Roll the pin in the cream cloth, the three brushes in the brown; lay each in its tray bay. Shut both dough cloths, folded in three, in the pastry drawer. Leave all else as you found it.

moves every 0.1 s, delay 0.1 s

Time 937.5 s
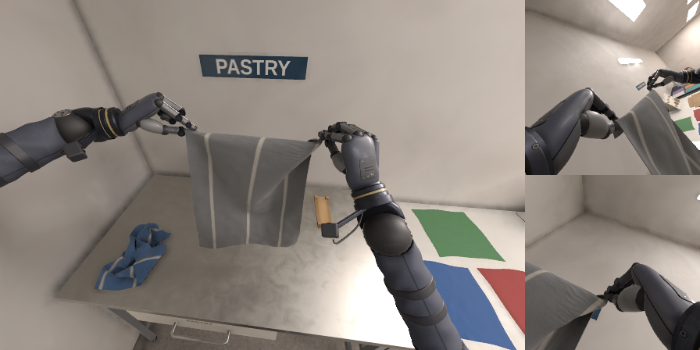C540 R537555349468509594497400508000t513548623i523549625m504549625r487547622l473549609e589628253 L460554358578557526446582482000t515462626i517449626m506455562r490457556l478458551e372554275 E506540

hold
hold
hold
hold
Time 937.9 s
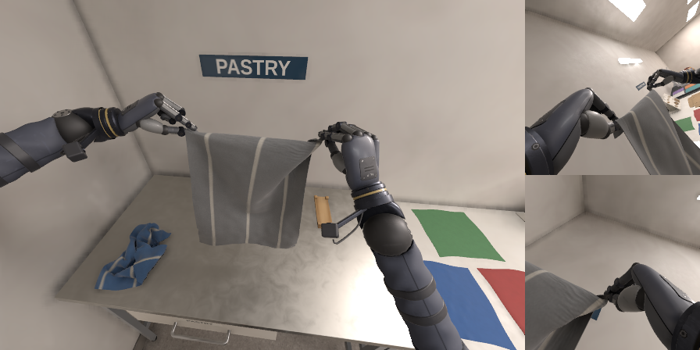C540 R537555349468509594497400508000t513548623i523549625m504549625r487547622l473549609e589628253 L460554358578557526446582482000t515462626i517449626m506455562r490457556l478458551e372554275 E506540

hold
B496500500
B485500500
B469500500
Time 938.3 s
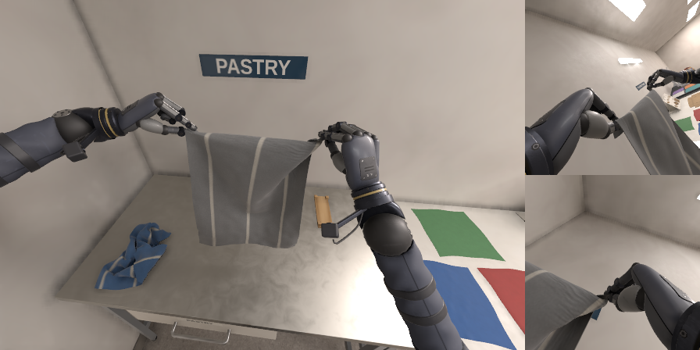C540 R537555349468509594497400508000t513548623i523549625m504549625r487547622l473549609e589628253 L460555358578557525446582482000t515462626i517449626m506455562r490457556l478458551e372553275 E506540

B456500500
R499495488 B449500500
B447500500
B451500500
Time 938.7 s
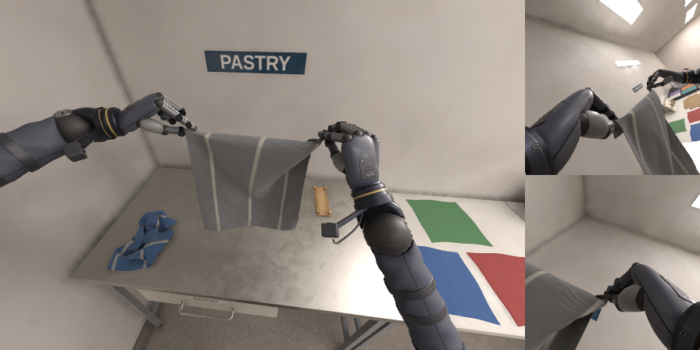C540 R537555349468508594497400508000t513548623i523549625m504549625r487547622l473549609e589628257 L460554358578557526446582482000t515462626i517449626m506455562r490457556l478458551e372554278 E506540

B462500500
B477500500
hold
hold
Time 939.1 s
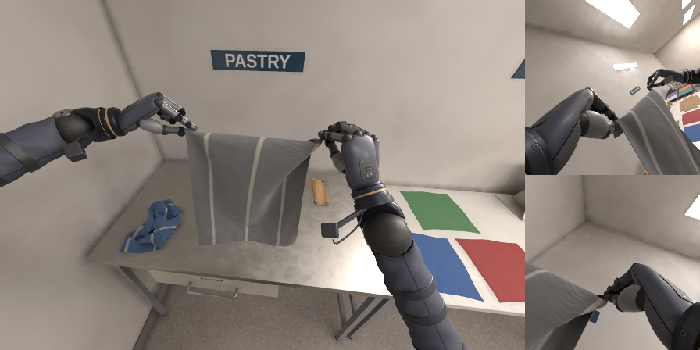C540 R537554349468508594497400508000t513548623i523549625m504549625r487547622l473549609e589628256 L460554358578557526446582483000t515462626i517449626m506455562r490457556l478458551e372554277 E506540

hold
hold
hold
hold
